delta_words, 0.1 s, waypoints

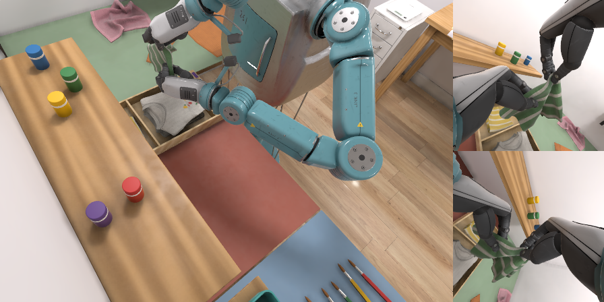R -104 449 560, -31 82 48, -85 -1 -53, 0, tips 15 38 124, 22 51 126, 4 53 124. L -92 516 547, -39 28 88, 92 5 39, 0, tips 15 -36 126, 22 -51 126, 4 -50 127. Base. Camera 866, 10 85 52, 99 -11 0

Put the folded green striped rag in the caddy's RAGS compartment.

R left 4 up 1 away 3 tipnear 5 ccw 1 tipright 2t504528487i496478489m501495497 L up 3 near 3 tipnear 5 tipright 3t504465484i497521490m501512493 B500500500
